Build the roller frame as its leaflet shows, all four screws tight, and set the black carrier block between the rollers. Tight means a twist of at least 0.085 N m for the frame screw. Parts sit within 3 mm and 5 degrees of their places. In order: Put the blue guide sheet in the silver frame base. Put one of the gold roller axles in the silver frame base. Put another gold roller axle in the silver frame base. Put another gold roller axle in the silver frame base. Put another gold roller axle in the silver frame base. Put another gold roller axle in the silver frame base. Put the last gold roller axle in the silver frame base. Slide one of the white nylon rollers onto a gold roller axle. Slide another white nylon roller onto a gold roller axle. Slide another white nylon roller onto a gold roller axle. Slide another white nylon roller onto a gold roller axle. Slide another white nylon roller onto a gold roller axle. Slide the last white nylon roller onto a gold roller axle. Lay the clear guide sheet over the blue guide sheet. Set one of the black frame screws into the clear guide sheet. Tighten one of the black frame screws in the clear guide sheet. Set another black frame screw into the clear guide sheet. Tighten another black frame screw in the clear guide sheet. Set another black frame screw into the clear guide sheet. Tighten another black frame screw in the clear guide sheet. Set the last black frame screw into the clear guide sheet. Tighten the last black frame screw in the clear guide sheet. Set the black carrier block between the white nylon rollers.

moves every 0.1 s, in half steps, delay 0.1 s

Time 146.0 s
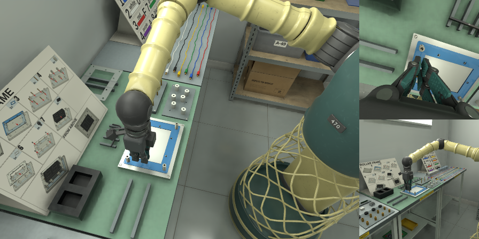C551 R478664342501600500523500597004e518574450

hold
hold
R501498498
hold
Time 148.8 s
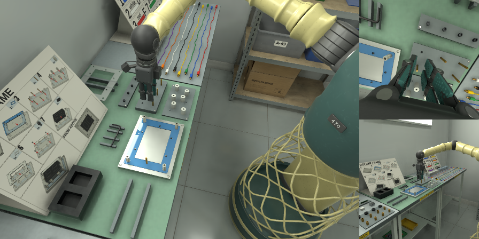C551 R479660407501600500523500597022e544579505

R502526501
R503520499
R501512498
R501506498
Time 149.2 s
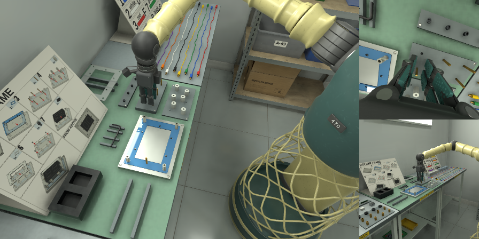C551 R479664407501600500523500597022e544581505

hold
hold
R500498500500500500478
hold
hold
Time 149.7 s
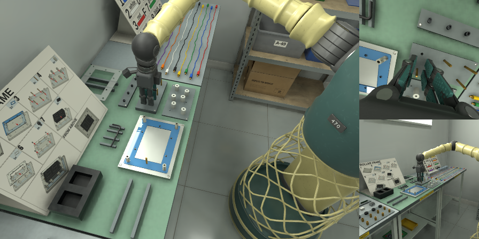C551 R479665407501600500523500597012e544581505

hold
hold
hold
R501486498
R501468498
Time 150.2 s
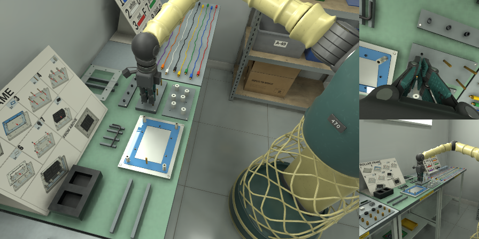C551 R479665407501600500523500597005e544581505

R501446498
R503432493e504484500
R511438465e492480483
R518456434e475474461
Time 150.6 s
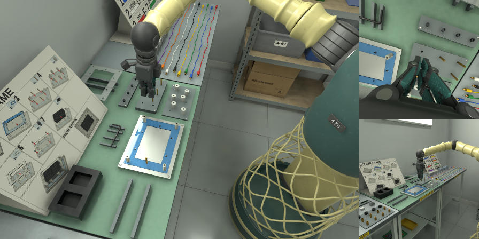C551 R479654406500600500523500597004e545578505

R523478407e462472442
R528492395e457476433
R529498393
R528500395
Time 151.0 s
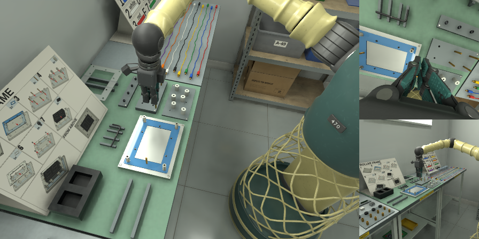C551 R484648385501600501523499597004e535571489

R528500395
R528500395
R528502396
R525510402
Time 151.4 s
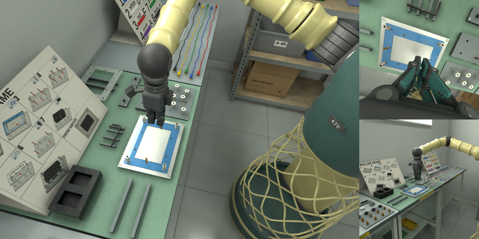C551 R490648362501600501523499597004e527566471

R518532429e473510442
R510552463
R505550489
R500534500
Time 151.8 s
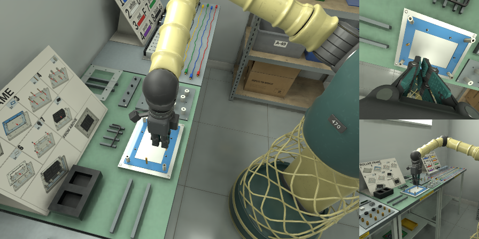C551 R494656349501600501523499597004e522569461

R500514500
hold
hold
R502500501
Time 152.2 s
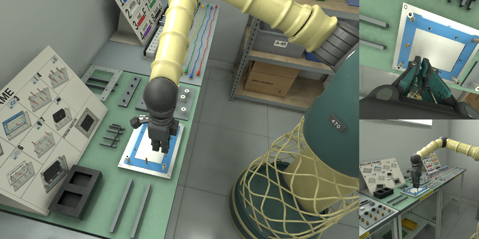C551 R494659348501600500523500597004e522570461

hold
R502504501
R502506501
R500508500
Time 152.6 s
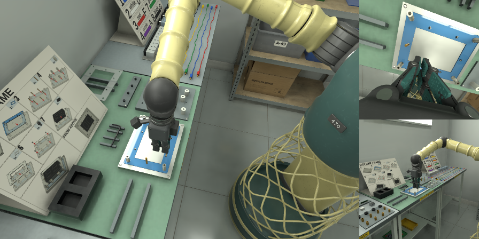C551 R494660349501600500523500597004e522570461

R500508500
R500510500
R500510500
R500508500
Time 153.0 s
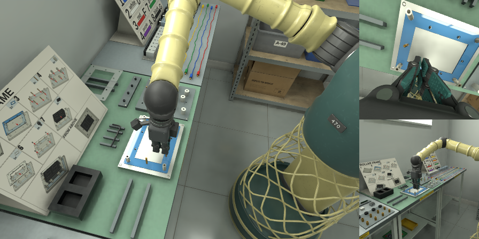C551 R494662349501600500523500597004e522571461

R502510501
R502512501
R502510501
hold
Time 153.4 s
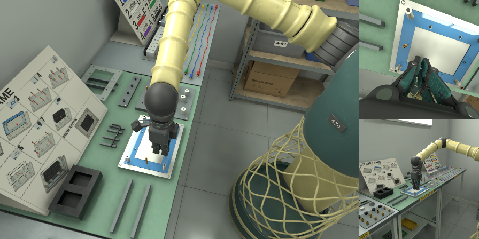C551 R494664349501600500523500597005e521572461

hold
hold
R500500500500500500516
hold
hold
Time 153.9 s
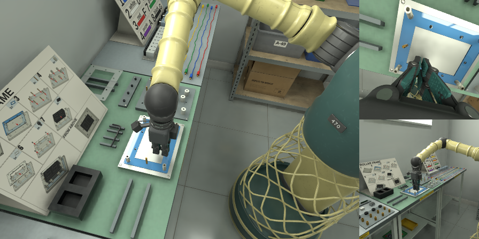C551 R494664349500600499523500597017e521572461

hold
hold
hold
hold
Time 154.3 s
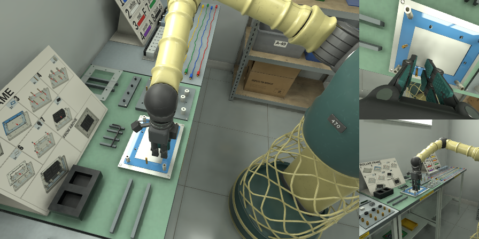C551 R494665349501600500523500597022e521572461

R503486499
R501472503
R495458517
R488452538
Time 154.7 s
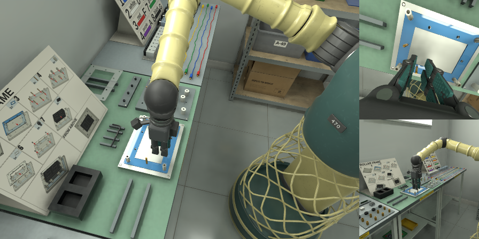C551 R493659351500600500523500597022e523570463

R481466564
R476488586
R471500597
R471502597e532522573
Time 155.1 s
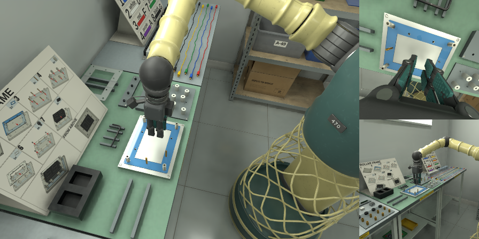C551 R488655368501600499523501597022e529570478

R473498593e534522572
R473498593e535518565
R472498595e536516562
R472500595e537518560
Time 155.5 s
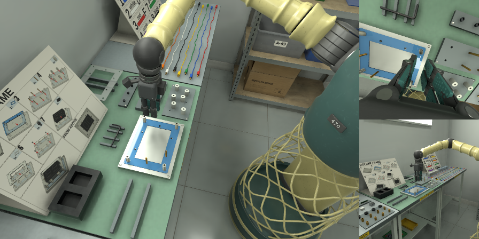C551 R482655389501600499523501597022e537575494

R472500595e537520555
R472500595e537518551
R473500593e538518549
R473498587e534518543
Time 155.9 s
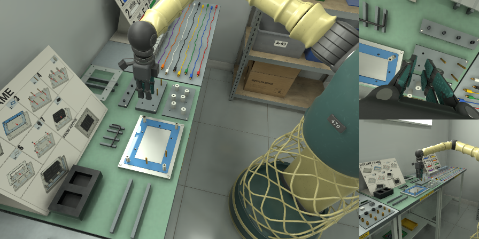C551 R476655408501600499523501597022e544578504

R477500577e529516534
R483504560e520514524
R489512535
R497516512
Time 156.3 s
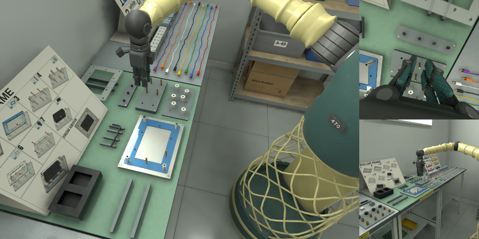C551 R471656424501600499523501597022e551582512

R499512502
hold
hold
hold
hold
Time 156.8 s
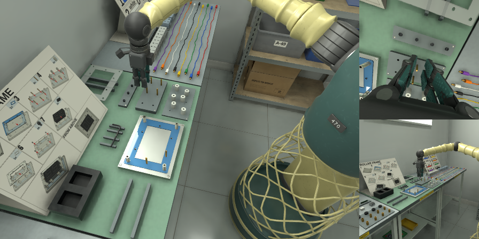C551 R471658425501600499523500597022e551583513

hold
R502498496
hold
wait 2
R501508498
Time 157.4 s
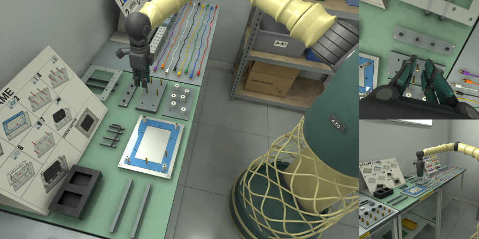C551 R471658424501600500523500597022e551583513

R501516498
R500522500
R502526501
R503522499
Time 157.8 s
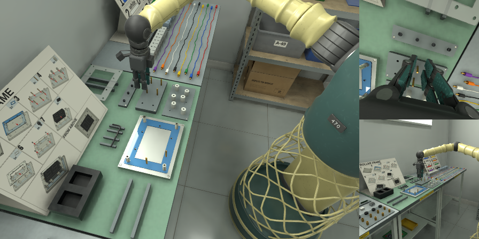C551 R471662425501600500523500597022e551584513

R501514498
R501506498
hold
R501498498501500498478
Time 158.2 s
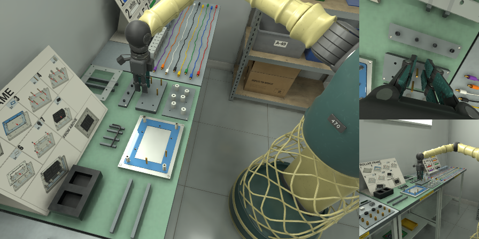C551 R471665424501600500523500597022e550584512

hold
hold
hold
hold
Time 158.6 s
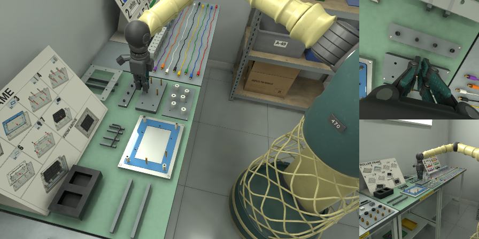C551 R471665424501600500523500597005e550584512

hold
R503486499
R503468499
R501448498
R501436494
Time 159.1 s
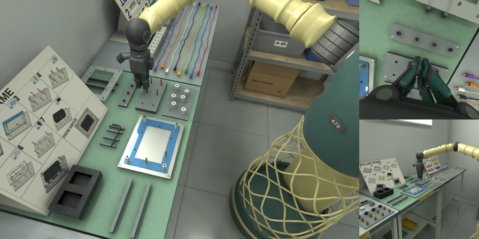C551 R471660424501600500523500597004e551582512

R499438467
R497452436502500501500
R495474411
R494492397e450480435
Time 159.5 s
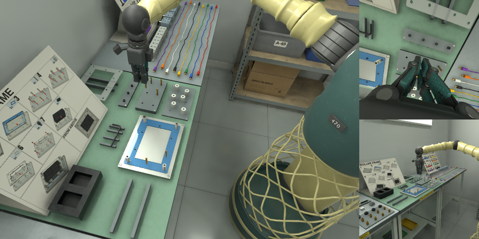C551 R471649417501600500523500597004e548578508

R494498393
R493498395
R494500393
R495500391
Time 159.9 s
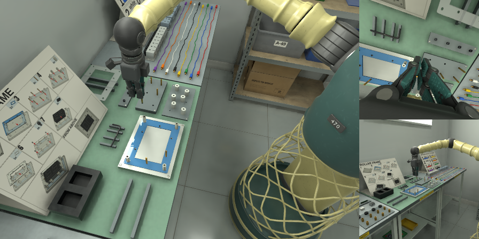C551 R469648392501600501523499597004e534572487

R494498393
R493498395
R495502395
R495512400
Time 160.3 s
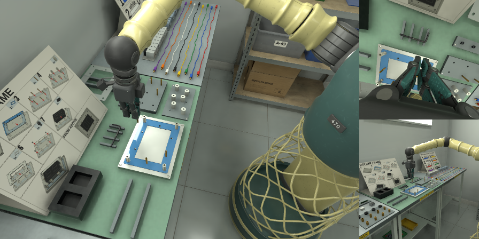C551 R467648368501600501523499597004e525568468

R497534431
R497552466e483528473
R500548491
R500532500
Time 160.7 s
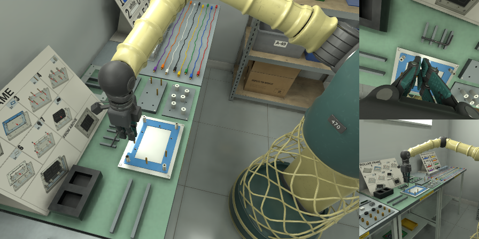C551 R467656355501600501523499597004e520572459

R502514501
hold
hold
hold
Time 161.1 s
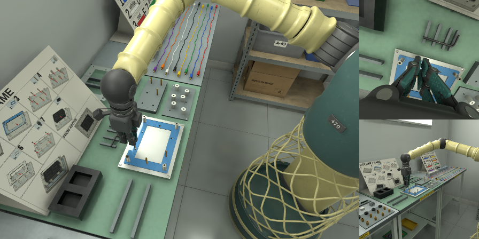C551 R467659355501600500523499597004e520573459

hold
R501498498
R501500498
R501506498
R501510498
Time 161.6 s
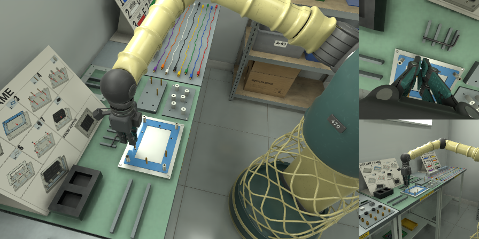C551 R467659355501600500523499597004e520573459

R501508498
R503508499
R502510501
R500510500
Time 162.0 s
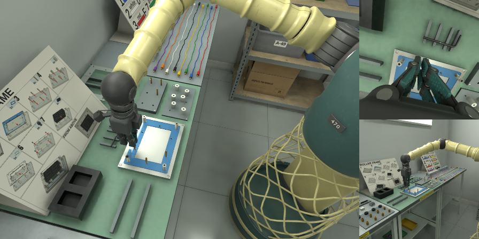C551 R467662355501600500523499597004e520574458

R500508500
R503510499
R503510499
R501506498
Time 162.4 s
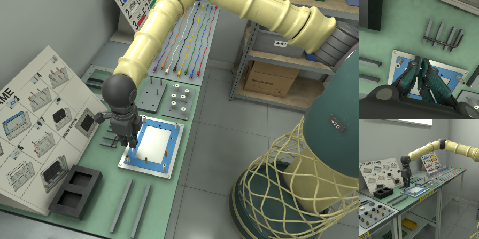C551 R467664355501600500523499597004e520575458

hold
R500500500
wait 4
R500500500
hold
hold
R500500500500500500516
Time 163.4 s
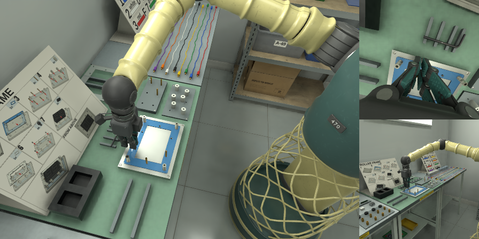C551 R467665355501600500523500597004e520576458

hold
hold
hold
hold
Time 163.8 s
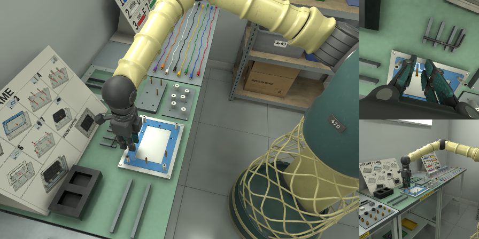C551 R467665355501600500523500597022e520576458

hold
R500486500
R501470503
R507456518
R511452540
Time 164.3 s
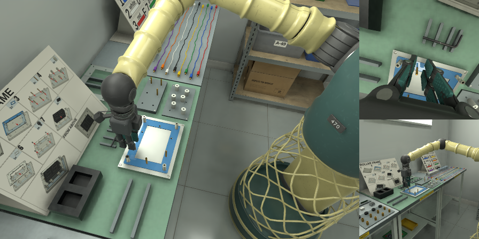C551 R467661356501600500523500597022e521573461

R516466568
R520490589
R521500598
R522500599
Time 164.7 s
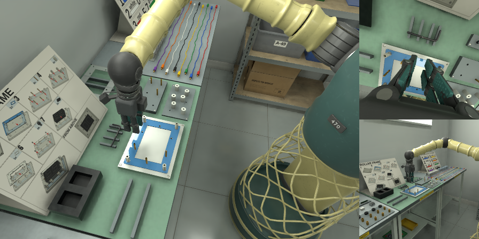C551 R471655372501600500523500597022e528572478

R523498597
R523498597
R523500597
R523500597
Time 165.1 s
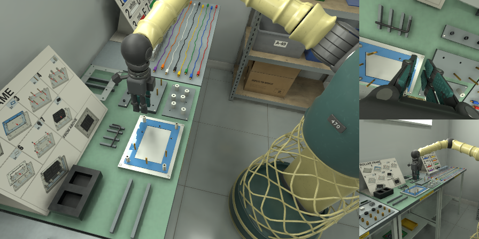C551 R475655391501600500523500597022e536574492

R523500597e555530579
R521498592
R518502580
R514504563
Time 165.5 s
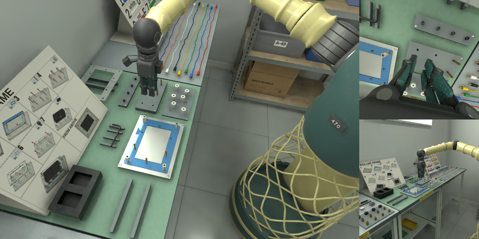C551 R480655415501600500523500597022e551581513

R508512536
R504516515
R501512503
hold
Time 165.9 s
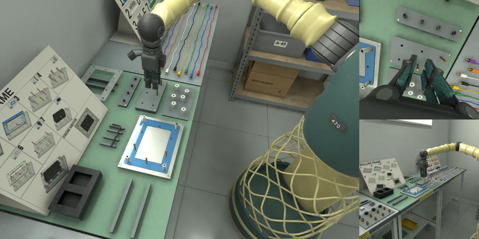C551 R482657422501600500523500597022e555583516

hold
hold
hold
R501506498
R501516498
